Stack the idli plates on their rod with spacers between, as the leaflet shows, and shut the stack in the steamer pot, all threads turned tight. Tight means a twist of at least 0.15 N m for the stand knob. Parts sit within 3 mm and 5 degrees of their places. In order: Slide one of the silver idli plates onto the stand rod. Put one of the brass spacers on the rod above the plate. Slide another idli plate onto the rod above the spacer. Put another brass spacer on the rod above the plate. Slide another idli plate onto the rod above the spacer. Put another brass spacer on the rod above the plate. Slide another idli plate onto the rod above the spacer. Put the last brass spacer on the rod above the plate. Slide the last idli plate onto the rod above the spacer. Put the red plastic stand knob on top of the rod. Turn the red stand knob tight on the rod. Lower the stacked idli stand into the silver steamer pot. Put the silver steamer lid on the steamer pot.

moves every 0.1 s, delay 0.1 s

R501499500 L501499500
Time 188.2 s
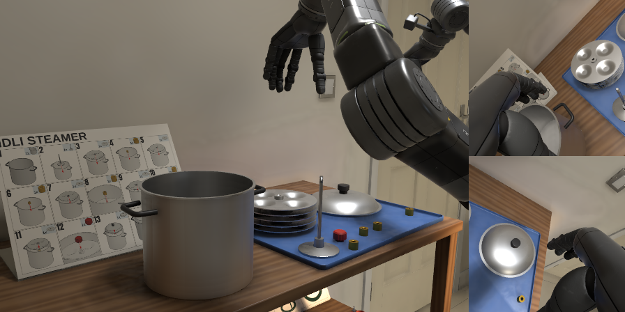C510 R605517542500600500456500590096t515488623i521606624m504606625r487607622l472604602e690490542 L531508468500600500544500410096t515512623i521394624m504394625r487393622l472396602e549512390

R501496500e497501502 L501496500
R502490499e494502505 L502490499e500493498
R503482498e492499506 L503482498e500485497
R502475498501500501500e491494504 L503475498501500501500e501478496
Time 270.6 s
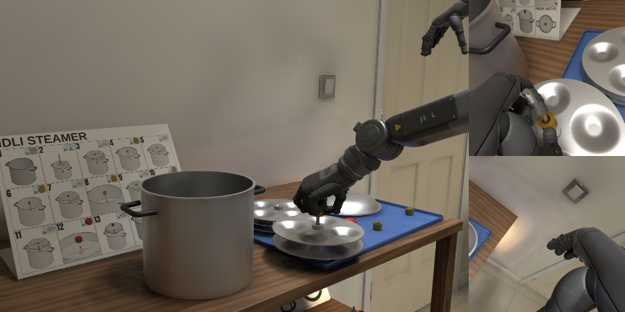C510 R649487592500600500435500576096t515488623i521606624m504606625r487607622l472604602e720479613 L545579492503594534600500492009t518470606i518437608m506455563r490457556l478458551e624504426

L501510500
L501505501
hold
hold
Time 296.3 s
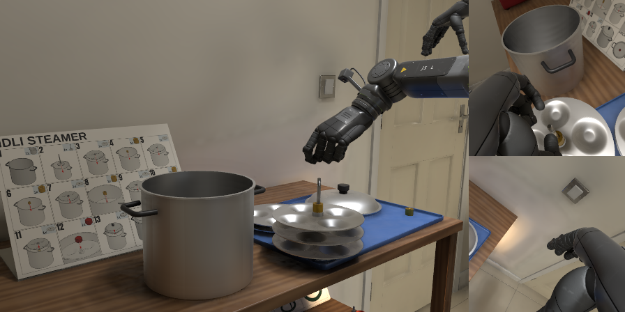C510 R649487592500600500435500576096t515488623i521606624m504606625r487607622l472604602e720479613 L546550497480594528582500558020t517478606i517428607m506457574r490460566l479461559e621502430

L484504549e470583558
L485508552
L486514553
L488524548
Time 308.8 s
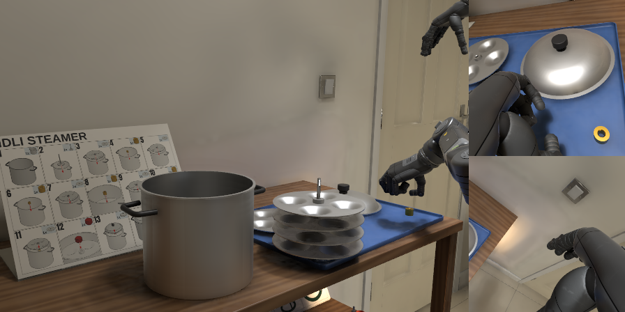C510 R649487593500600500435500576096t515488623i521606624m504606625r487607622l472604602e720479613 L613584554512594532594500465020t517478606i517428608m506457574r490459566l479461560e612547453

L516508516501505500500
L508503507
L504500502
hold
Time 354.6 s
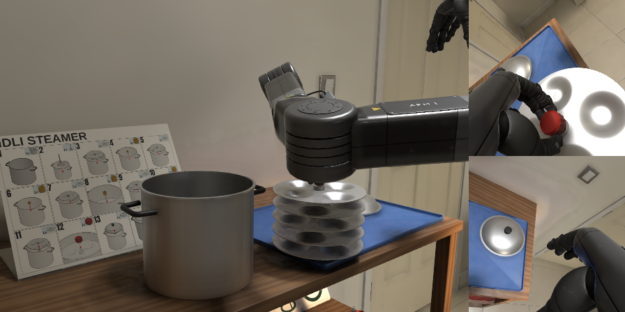C510 R619487517500600500466500594096t515488623i521606624m504606625r487607622l472604602e694479511 L545557493500600500419500442024t515475624i524434626m506437625r490460559l479461553e530523404

L501499498500553500500t501494499i499505499m500503499r500500499e509502550
L501499498500541500500t500501500i500499500m500499500r500501502l500501501
L501499498499517501500m500499500
L501499498499492501500t500502500i500499500m500499500
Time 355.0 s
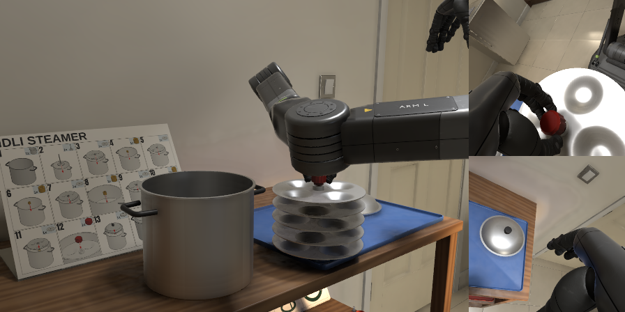C510 R620487517500600500466500594096t515488623i521606624m504606625r487607622l472604602e694479510 L545556493501600501400501503027t515476624i524432626m506435625r490460559l479460553e533525423

L500499498500467501500t500502500i500499500m500499500
L500499498500450500500t500504500i500497500m500497500
L500498498500441500500i499494499m500494499r500500502l500500503
L501498499500438500500t500501500i499495499m500494499r500499504
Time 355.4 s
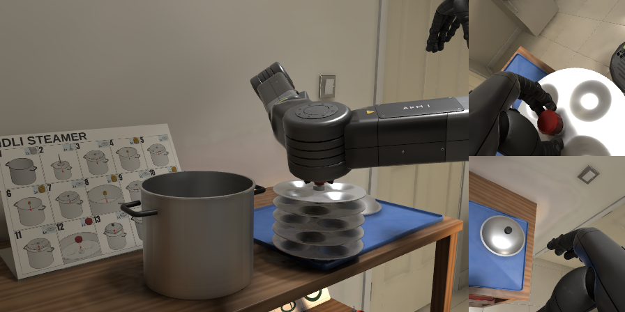C510 R619487516500600500466500594096t515488623i521606624m504606625r487607622l472604602e694479510 L545557492500600499409499459034t514479624i524429626m506430626r490461560l479461553e531525415

L502498500501440500500i500498499m500495499l501501503
L503498501502444500500m500498500r500499503l500500502
L503497501502447500500i500501500m500501500r500500502l500500502
L503497500501448500500m500502501r499500502
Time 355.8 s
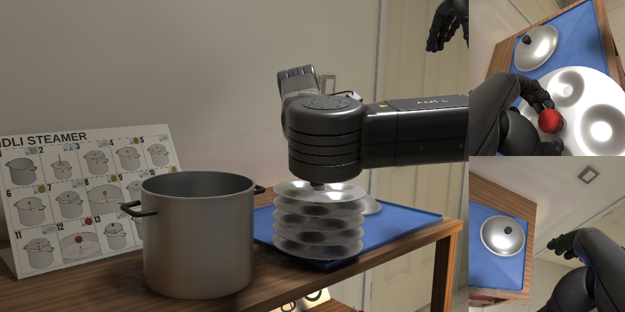C510 R619487517500600500466500594096t515488623i521606624m504606625r487607622l472604602e694479511 L544557492500600499465499406039t514479624i524426625m506425625r491460564l479461557e530521396

L502498500501449500500l501500502
L502498500501448500500r500500501e499498506
L502498500501447500500l500500501
L501498501500444501500
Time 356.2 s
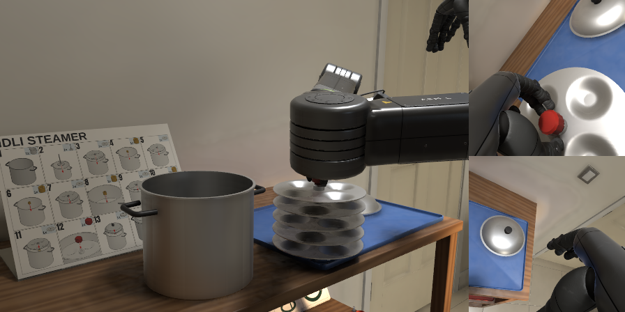C510 R619487516500600500466500594096t515488623i521606624m504606625r487607622l472604602e694479511 L545557492500600499534499406037t514479624i524427625m506427625r490460566l479461559e531520394

L501499501500442501500m500502500
L502498501500449501500t501496501i500504501m500505500
L502498500500461501500m500505500
L502499499499486500500t500496500i500505500m500505500
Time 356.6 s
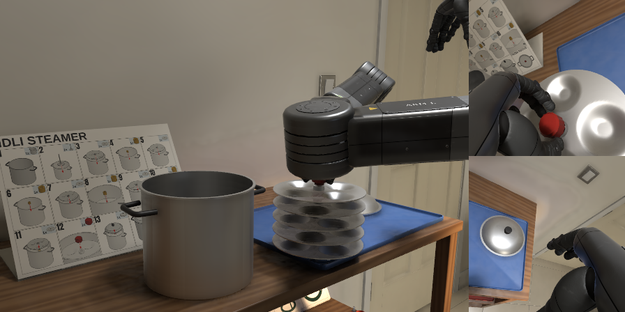C510 R620487517500600500466500594096t515488623i521606624m504606625r487607622l472604602e694479511 L545556492500600501587500452034t515478625i524429626m506430626r490460566l478461560e531524409

L501500499499510500500t500501500i500507500m500505500
L501500498499534500500i500507500m500505500
L501499498500550500500i500507500m500501500
L502499499500558500500t500495499i500503499m500501499
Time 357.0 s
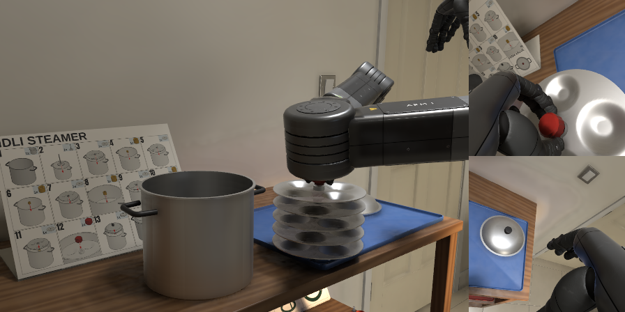C510 R619487517500600500466500594096t515488623i521606624m504606625r487607622l472604602e694479510 L544557492500600500577500436029t515479625i524435626m506435626r490460566l478461560e531524408

L503499499500558499500t501489498i499506498m500504498r500500499l501499499
L503499499500555499500t501483496i499509496m500507497r500500497l501500497
L503498500501553499500t501483496i498512496m500508497l501500497
L502498500501552499500r500500497e500498499
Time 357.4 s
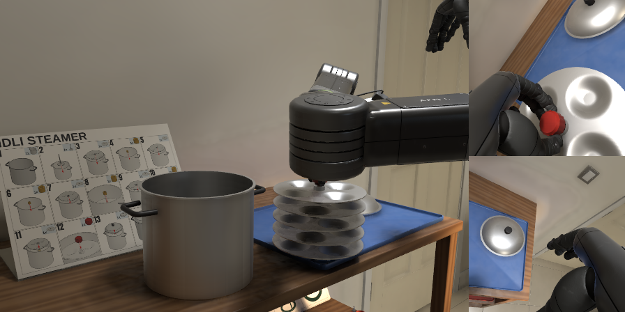C510 R619487517500600500466500594096t515488623i521606624m504606625r487607622l472604602e694479511 L544557492500600499512499401024t515474624i524434626m506436625r490460564l479461558e531520394

L502498499501552499500t502485496r500500497l501500497
L502498499501553499500r500500497
L502498499501556499500r500500497l500500498
L502498499500559499500r500500497l500500498e501509546
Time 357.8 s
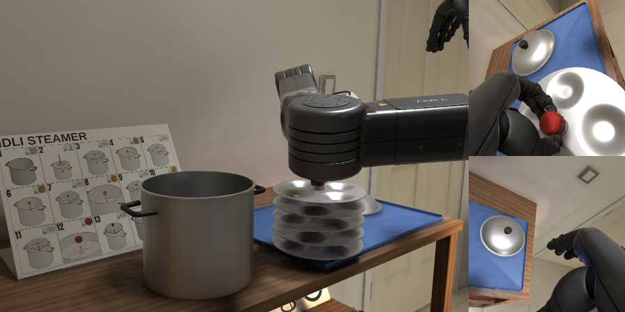C510 R619487517500600500466500594096t515488623i521606624m504606625r487607622l472604602e694479511 L545557492499600500444499417024t515474624i524434626m507436625r491460560l480461554e530521397

L502498499500560500500
L501498499500559500500t501488497i499510498m499506498l500499499
L501498498500551500500t500495499i500504499m500502499r500500501l500500501
L501498498500539500500t500501500i500499500m500499500
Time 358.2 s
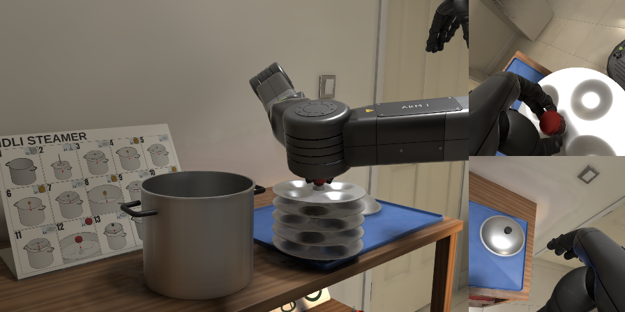C510 R619487517500600500466500594096t515488623i521606624m504606625r487607622l472604602e694479510 L545557493500600500402500482024t515474624i524434626m506436625r491460558l479461553e531525416

L501498498500522500500t500501500
Lt500502500i500499500m500499500
Lt500503500i500499500m500499500
L500499498499500501500t500505500i500495499m500495499r500500501l500500501
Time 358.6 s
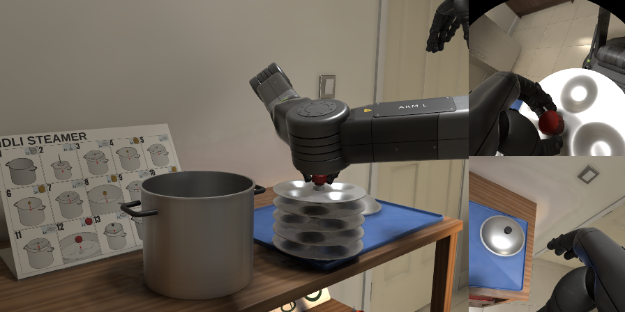C510 R620487517500600500466500594096t515488623i521606624m504606625r487607622l472604602e694479510 L545557492501600500400501509029t515476624i524431626m506433626r491460559l479461554e534525426

Lt500503500i499494499m500494499r500500502l500500503
Li500496499m500494499l500500503
L502498500501494500500i500499500m500497500r500500502l500500503
L502498500501484500500i500501500m500500501r500500502l500500503
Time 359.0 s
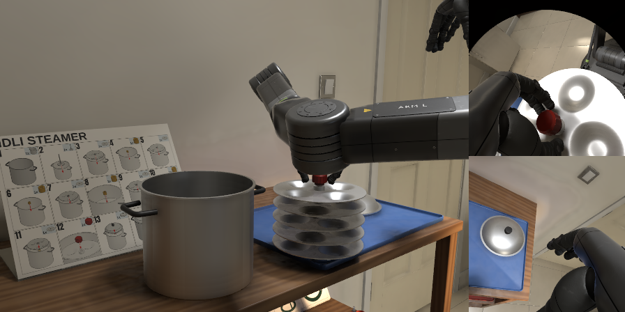C510 R619487517500600500466500594096t515488623i521606624m504606625r487607622l472604602e694479510 L544557492500600500400500509039t514479624i524426625m506426625r491460561l479461557e534525426

L501499499500469500500
L501499499500454500500r499500502e491497455
L501499499500444500500r499500502
L501498499500441500500
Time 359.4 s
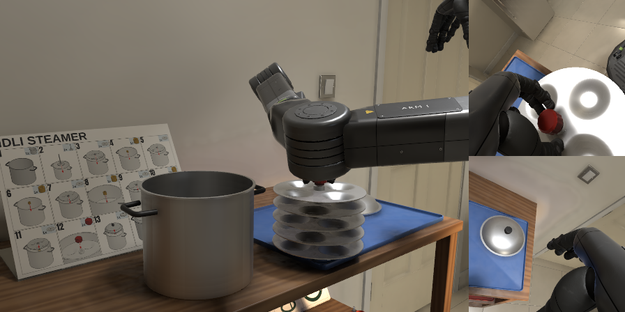C510 R619487517500600500466500594096t515488623i521606624m504606625r487607622l472604602e694479510 L544557492500600500407500463038t514480624i524427625m506426626r490460564l478461559e532525416

L502499499500441500500r500500502
L502498500501443500500
L503498500501446500500
L502498500501448500500
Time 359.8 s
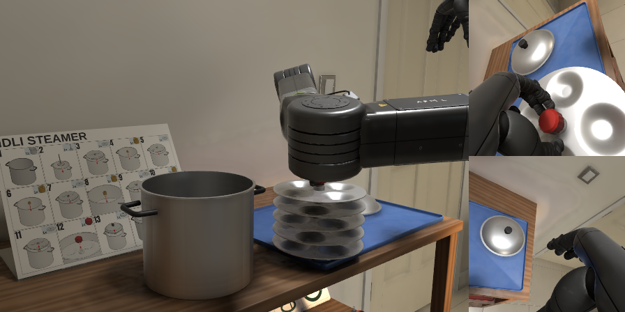C510 R619487516500600500466500594096t515488623i521606624m504606625r487607622l472604602e694479511 L544557492500600499460499408038t514480624i524427625m506427626r490460566l478461559e530521397

L502499500501449500500
L502499500501449500500
L502499500500447500500e499503518
L501499500500445501500
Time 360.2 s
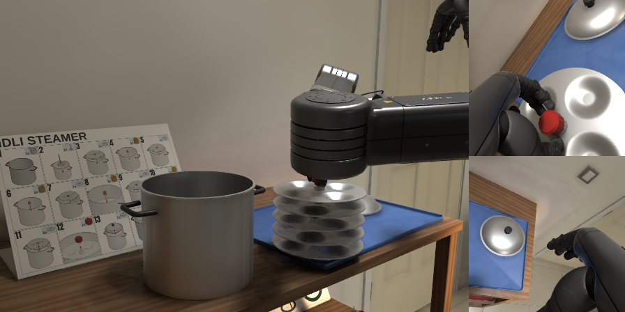C510 R619487516500600500466500594096t515488623i521606624m504606625r487607622l472604602e694479511 L545557492501600500528500404038t514480624i524427625m506427626r490460566l478461559e531520393

L501498501500441501500
L501499501500445501500t501496500i500504500m500505500e502509550
L501498500500456500500
Lt500496500i500505500m500506500
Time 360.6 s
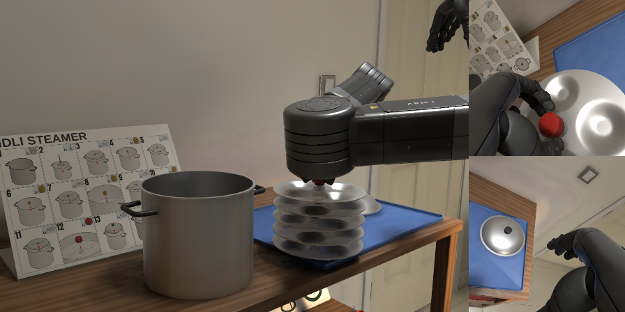C510 R620487517500600500466500594096t515488623i521606624m504606625r487607622l472604602e694479511 L545557492500600501586500448034t515478624i524429625m506429626r490460566l478461559e530523408

L501498499499503500500t500501500i500505500m500506500
L501499499499528501500i500504500m500506500
L501499498499546500500i500505500m500506500
L502499498499555500500i500505500m500501499
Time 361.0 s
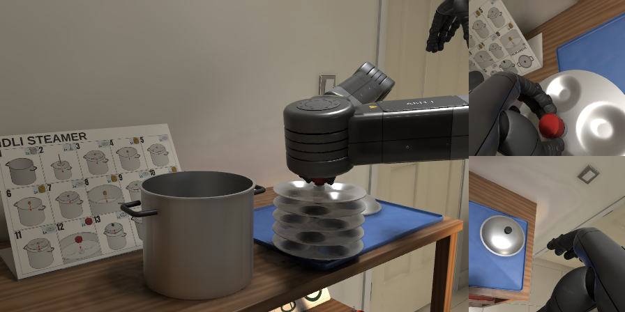C510 R619487517500600500466500594096t515488623i521606624m504606625r487607622l472604602e694479510 L545557492500600500580500439029t515479624i524434625m506436626r490460566l478461559e530523409

L502499499500557500500t500498500i500501500m500502499
L503499500501556500500t501492499i499504499m500504498r500499499l501500499
L503499500501553499500t501485497i499507497m500507497r500500497l501500497
L503499499500552499500t501484496i499509497m500509497
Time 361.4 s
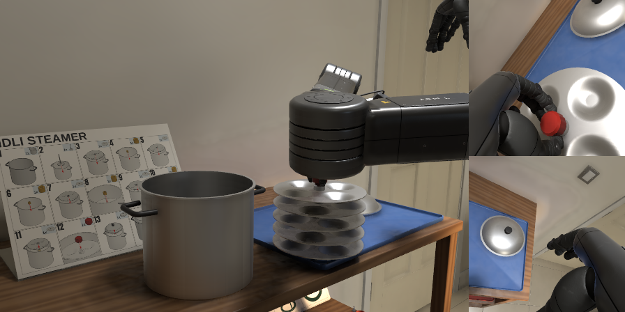C510 R619487517500600500466500594096t515488623i521606624m504606625r487607622l472604602e694479511 L544557492499600499516500401025t515476624i524434626m506438625r490460565l479461559e531520394

L502499499500552499500i499509497r500500497l501500497
L502499499500552499500t501485497i499510498m499509497r500500497e499505518
L502499498500555499500r500500497l501499498
L502499498500558499500r500500497l500500498
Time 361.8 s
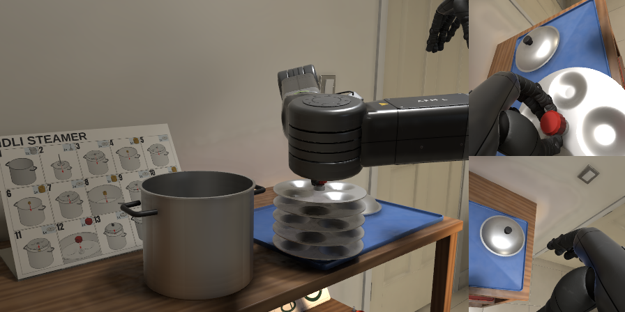C510 R619487517500600500466500594096t515488623i521606624m504606625r487607622l472604602e694479511 L544557493499600500450499414024t515475624i524434626m506438625r490460561l479461555e530521396

L502499498500561499500
L501499499500561500500r500500498l500500498e507508555
L501499499500554500500t501493499i499505499m500504499r500500499l500499499
L501499498499543500500t501500500i500499500m501500500r500500501l500500501
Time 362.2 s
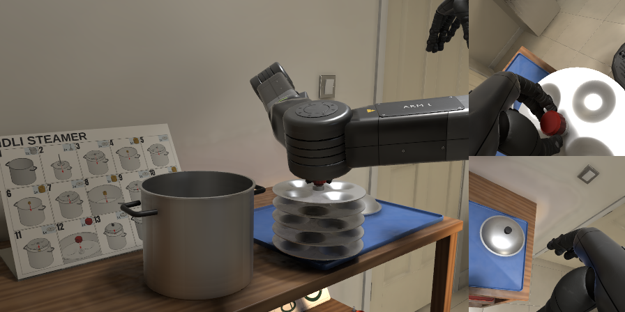C510 R619487517500600500466500594096t515488623i521606624m504606625r487607622l472604602e694479511 L545557493500600501403500477024t515475624i524434626m506438625r490461559l479461553e531525414

L501499498499520500500t500501500m500499500
L500500498499494500500t500502500i500499500m500499500
L500500498499469501500t500502500i500499500m499499500
L500499497500452501500t500504500i500498500m500498499e490495453
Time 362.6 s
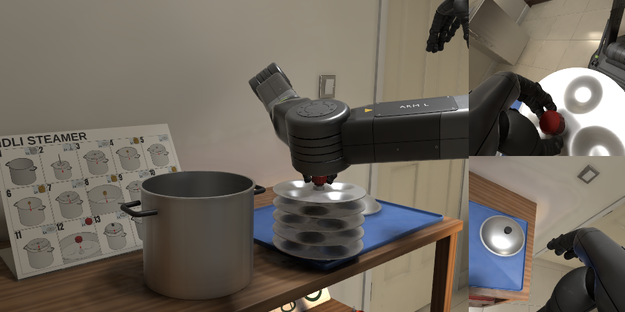C510 R620487517500600500466500594096t515488623i521606624m504606625r487607622l472604602e694479510 L545557493501600500400501494029t515476624i524431626m506434626r490461560l479461554e533525423

L500499498500442501500t500505500i500494499m500493499r500500502l501500502
L500499499501439500500t500502500i499494499m501493498l500500504
L502498501501440499500i499496499m501495499r500500502
L503497501501443499500i500501500m500498500r500500502l500500503
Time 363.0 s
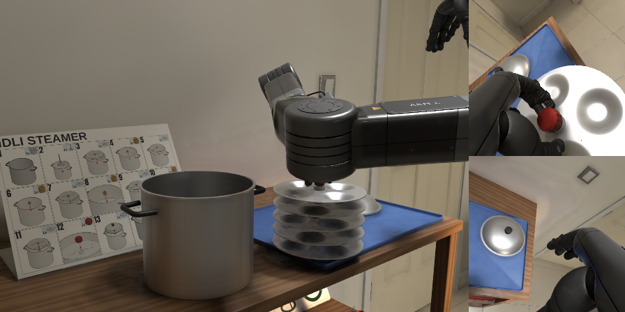C510 R619487516501600500466500594096t515488623i521606624m504606625r487607622l472604602e694479510 L544557492499600499431498427040t515480624i524425625m506426625r490461562l479461557e530523404

L504497501501446499500i500502500m500501500r500500502
L503498500501448500500m500502500r500500502
L502498500501449500500l500500501
L502498500501448500500r500499501
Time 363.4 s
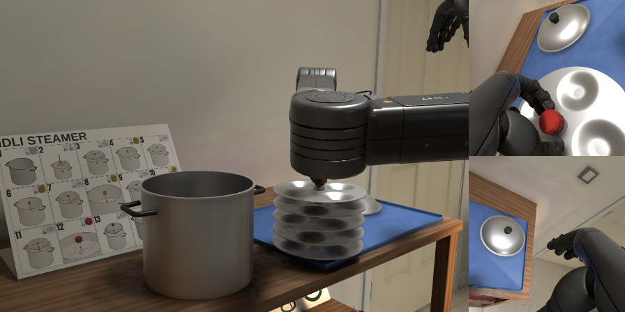C510 R620487517500600500466500594096t515488623i521606624m504606625r487607622l472604602e694479511 L544557492500600499497499400038t515480624i524427625m506426625r491461564l479461559e531520393

L502498500501448501500r500499501e499503518
L502499501501446501500
L501499501500443501500
L501499501500447500500t500495500i500504500m500504500e502509548
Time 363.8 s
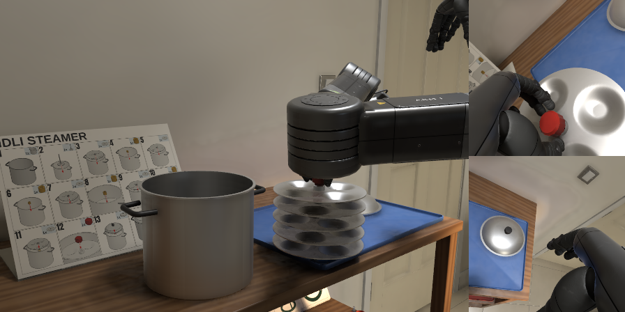C510 R619487516500600500466500594096t515488623i521606624m504606625r487607622l472604602e694479511 L545557492500600500564500423038t515480624i524427625m506427625r491460565l478461560e530521398

L501498500500458501500
L502498499499480501500t500495500i500504500m500504500
L502498499499505500500t501501500i500504500m500504500
L501499499499530500500t501501500i500504500m500504500
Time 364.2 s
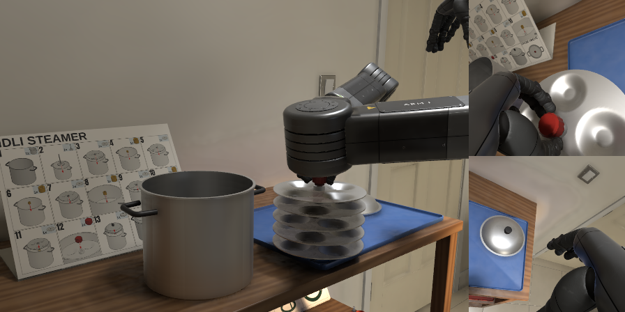C510 R620487517500600500466500594096t515488623i521606624m504606625r487607622l472604602e694479510 L545557492500600500591500458031t514477625i524431625m506431625r491460565l478461560e531524413

L501499499499548500500i500504500m500504500
L501499499500556500500i500504500m500504500
L501498499500557499500i500500501m500504500
L502498499501555499500i500500499m500504501
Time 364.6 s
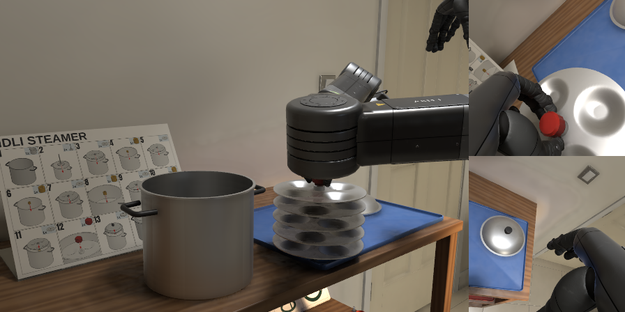C510 R619487516500600500466500594096t515488623i521606624m504606625r487607622l472604602e694479510 L544557492500600499549499413028t515478625i524434626m506436625r491460565l478461560e530521400

L503498500501553499500t500498500i500503499m499500500
L503499500501552499500t501491498i499507498m500503498l500500499
L502499499501552499500t501485497i499510498m500505497r500500497l501500497
L502499499501553499500t501483496i498512497m500508497e499505519
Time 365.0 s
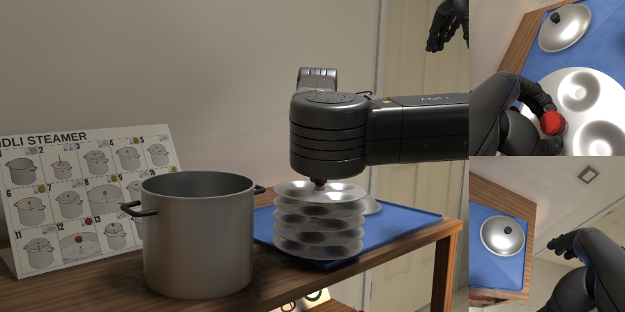C510 R619487517500600500466500594096t515488623i521606624m504606625r487607622l472604602e694479511 L544557492499600499480499402025t515475624i524433626m506437625r491460565l478461559e531520393

L502498499500555499500r500500497l501499497
L502498499500558499500r499500497l501500498
L502499499500561499500i499512497l500500498e503508552
L501499499500561500500t501487496i499511497m500507497r500500498l500500498
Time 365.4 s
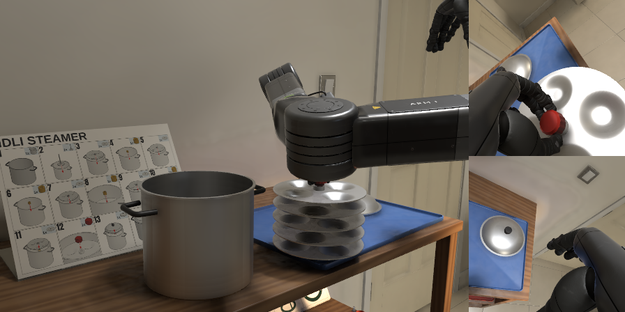C510 R619487517500600500466500594096t515488623i521606624m504606625r487607622l472604602e694479511 L545557492500600500419500442024t515474624i524433626m506437625r490460561l479460555e530523404

L501499498500553500500t501494499i499505499m500503499r501500500l500499500
L501499498500541500500t501500500i499500500m500499500r500500501l500500501
L501499498500517500500t500501500i500499500
L500499498499492501500t500502500i500498500m500499500r500500501
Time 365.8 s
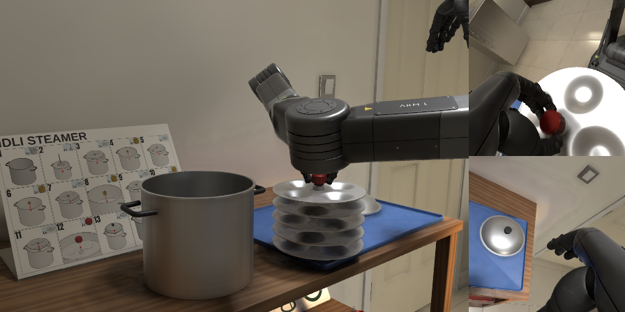C510 R620487517500600500466500594096t515488623i521606624m504606625r487607622l472604602e694479510 L545557493501600501400501503026t515475624i523432626m506436625r490460561l479460555e533524423

L500499498499467501500t500503500i500499500m500499500
L500499498500450501500t500504500i500497499m500497499
L500499498500441500500i500496499m500494499r500500502l500500502
L501498499501439500500m500494499l501501502e495487445
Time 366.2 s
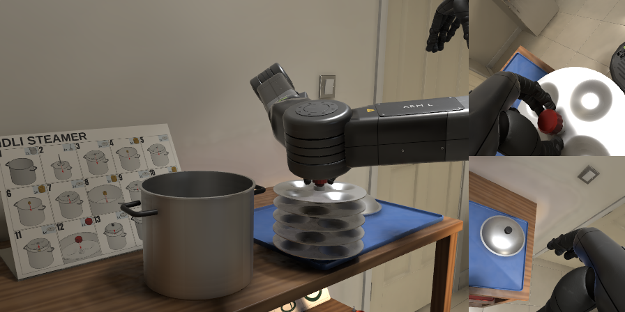C510 R619487516500600500466500594096t515488623i521606624m504606625r487607622l472604602e693479510 L544557492499600499409499459034t515478624i524428625m506430626r491460562l479460556e531524414

L502498500501440500500i500499500m500496499r499500503l501501502
L503498501501443500500m500499500l500500502
L503498500501447500500r500500502
L503497500502448500500m500502501
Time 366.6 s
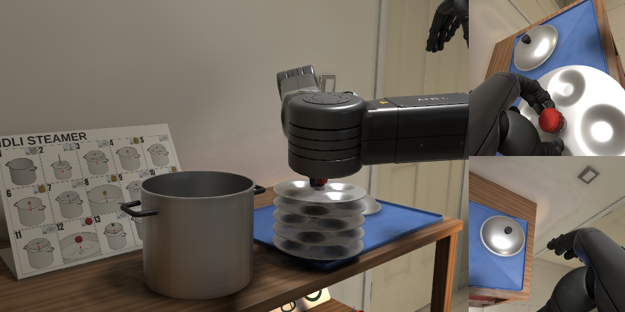C510 R619487517500600500466500594096t515488623i521606624m504606625r487607622l472604602e694479511 L544557492500600498465498406039t515479624i524426625m506425625r490460565l479461559e530520396

L503498500502450500500l500500501
L502499500501449500500
L502499501500448500500
L501498501500445500500
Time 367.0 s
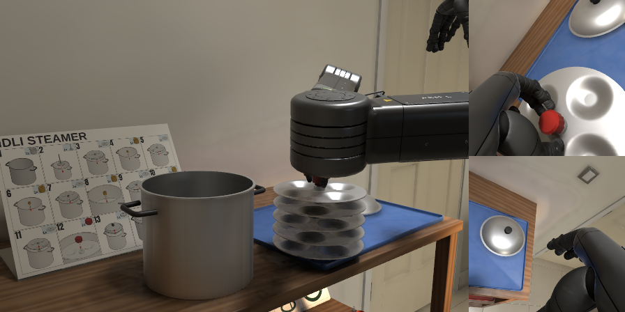C510 R619487516500600500466500594096t515488623i521606624m504606625r487607622l472604602e694479511 L545557492500600499533499406038t515479624i524426625m506427626r490460566l478461560e531519393

L502498501500443500500i500501500m500502500e501508547
L502498500500448501500t500496500i500505500m500505500
L502498500500458501500m500506500
L501499499499474501500t500496500i500505500m500506500
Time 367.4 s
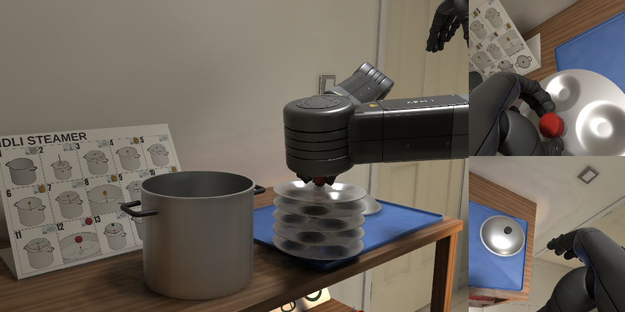C510 R619487517500600500466500594096t515488623i521606624m504606625r487607622l472604602e694479511 L545557492500600501587500450033t515478624i524429625m506431626r490460566l478461560e530522408

L501498499499488501500t501501500i500505500m500506500
Li500505500m500506500
L501499500i500505500m500506500
Li500505500m500501499
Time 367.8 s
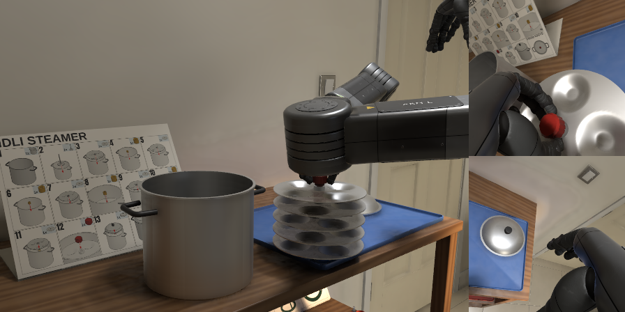C510 R619487517500600500466500594096t515488623i521606624m504606625r487607622l472604602e694479511 L544557492500600500594501466028t514479624i524435625m506437626r490460566l478461560e531524415

Lt501498500i500501500m500502499
Lt501490499i499502499m500504498r500499499l501500499
L503499499500508499500t502485497i499505498m500507497r500500497l501500497
L503499500500520499500
L502499500500536500500i499507498m499509497r500500497l501500497
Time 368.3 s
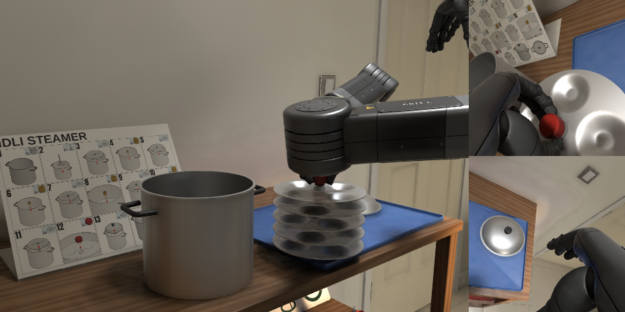C510 R619487517500600500466500594096t515488623i521606624m504606625r487607622l472604602e694479511 L544557492500600500593500462025t514477624i524436625m506438625r490460565l479461558e531524415

L502499499500549500500t501487497i499508498r500500497l501500497
L502499499500555500500t501486497
L502499499501555500500t500485497i499509498m500509497r499500497l500500498
L502499498501553499500t500483496i499510497m500510496l500500498
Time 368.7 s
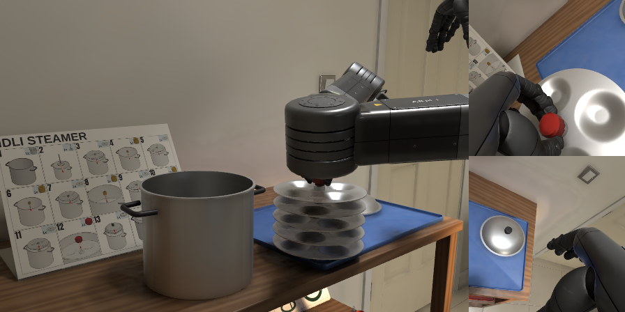C510 R619487517500600500466500594096t515488623i521606624m504606625r487607622l472604602e694479511 L545557492500600499556499417025t515477624i524436626m506439626r491460561l480461555e530521400

L501499498501552499500r500499497
L501500498500551499500i498510497r500499498l500499498
L500500498500551500500
L500500498500552500500e499505520
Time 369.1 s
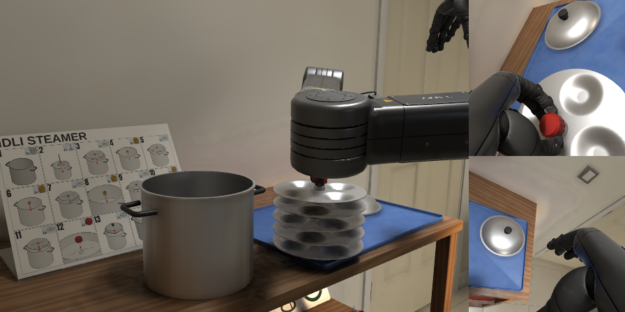C510 R620487517500600500466500594096t515488623i521606624m504606625r487607622l472604602e694479511 L545557493500600500488500401024t515477624i524436626m506439626r490460558l479460553e531519393

L500500498500554500500r500499499l500499499
L500500498499557500500
L500500498499560500500e503509552
L500500499499561500500t500485496i499509497m500509496r500499500l500499500
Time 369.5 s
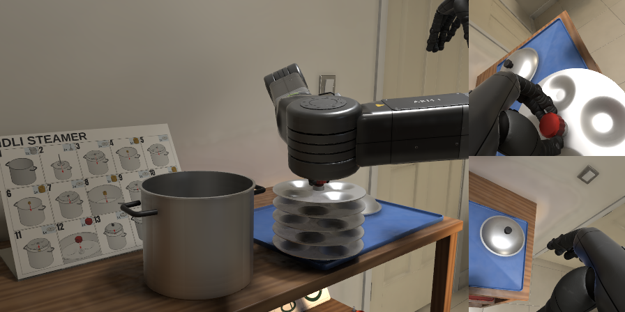C510 R620487517500600500466500594096t515488623i521606624m504606625r487607622l472604602e694479511 L545557493499600501425500434024t515477624i524436626m506439626r490459557l478459551e530523404

L500500499499554500500t500493499i500504499m500504499
L500500498498542500500t500501500i500499500m500499500r500501500l500501500
L499500498498518501500r500501500l500501500
L499500498499492501500t499502500i499499500m500499500
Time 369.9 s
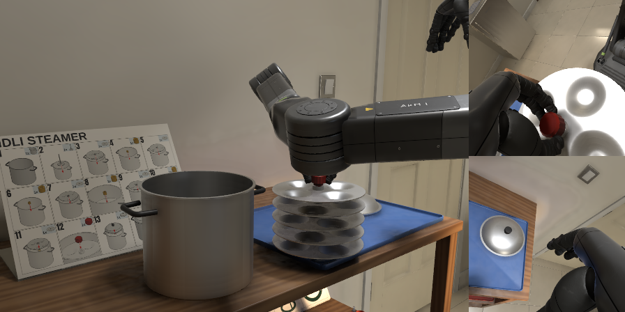C510 R620487517500600500466500594096t515488623i521606624m504606625r487607622l472604602e694479510 L545557493501600501400501499026t516477624i524435626m506437626r490458557l478459551e533525423

L499500497499467501500t500503500i499500500m500499500
L499500497499450501500t500505500i499498499m500498499e490493454
L499499498499442500500i500494499m500491499r500501502l500500503
L500499499499440500500t500501500i500494499m500491498r500501506l501501503
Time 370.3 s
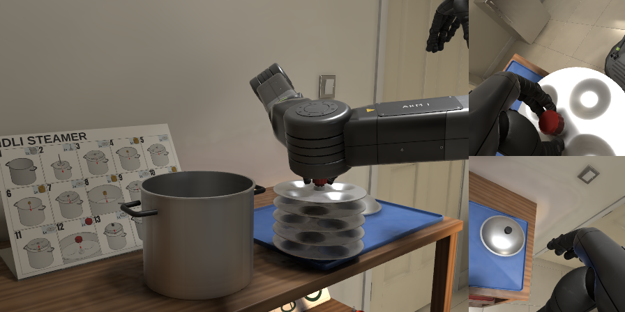C510 R619487516500600500466500594096t515488623i521606624m504606625r487607622l472604602e693479510 L545557492500600500406500467033t515480624i523431626m506433626r491459557l478459551e531524414

L502499499500442499500t500498500i500495499l501501506
L503498499500446500500i500499500m500499500
L503498499500447500500i500501500m500502500r500500502l500501504
L502498499501449500500r500500502l500500502
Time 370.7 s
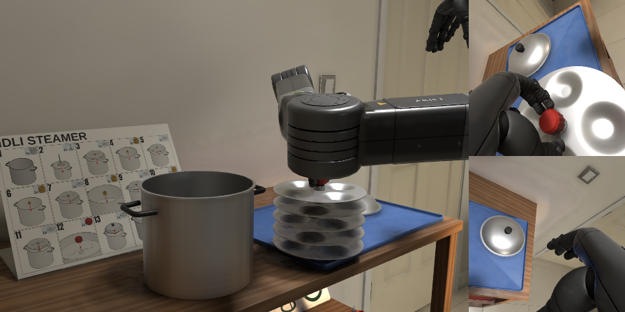C510 R619487517500600500466500594096t515488623i521606624m504606625r487607622l472604602e694479511 L544557492500600499456499410040t515480624i523425625m506424625r491460562l479460557e530520396

L501499499501449500500i500502500m500501500r500500502
L501499499500449500500
L502499501500448500500r499500502l500500501
L502499501500445500500e499506534
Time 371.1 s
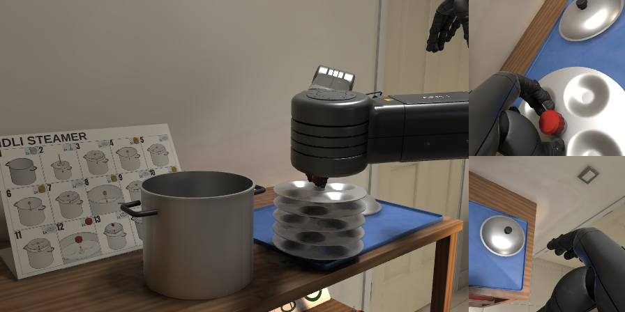C510 R619487516500600500466500594096t515488623i521606624m504606625r487607622l472604602e694479511 L545557492500600499523499403038t515480624i523427625m506426625r491460565l479461559e531519393

L501499501500442501500i500499500
L501498500500447501500t500496500i500504500m500504500
L501499500499457501500
L501499499499479501500t500496500m500504500
